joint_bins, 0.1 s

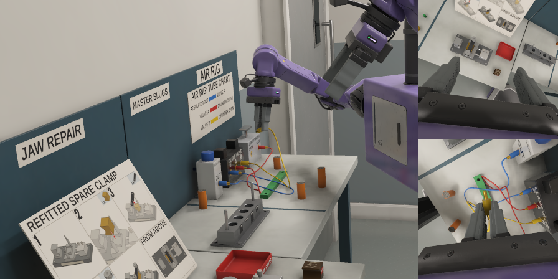R joints 150 100 58 126 55 131 -61, 374 -376 205, 17 17 -97, 71 -71 0, 12. L joints 148 79 86 93 63 131 -40, 429 417 454, 56 -25 -79, -31 -95 9, 94. Torso joints 725. Base. Camera 845 1545 653, -15 -96 -23, -98 18 -8

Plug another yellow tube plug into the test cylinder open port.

120 140 139 127 109 137 132 0 128 128 128 128 128 128 128 255 128 128 128 128
